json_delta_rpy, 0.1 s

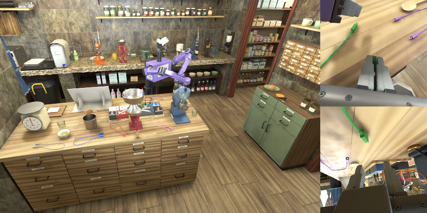R 519 -142 84, -9 -75 -65, 99 -12 0, 38. L 400 -34 86, 23 -71 -67, -95 -31 0, 8. Base. Camera 1797 -1650 1128, -61 59 -53, 69 73 1

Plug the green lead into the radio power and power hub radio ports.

{"right": {"position": {"x": -0.1, "y": 0.5, "z": -5.1}}, "left": {"grip": 0.00}}
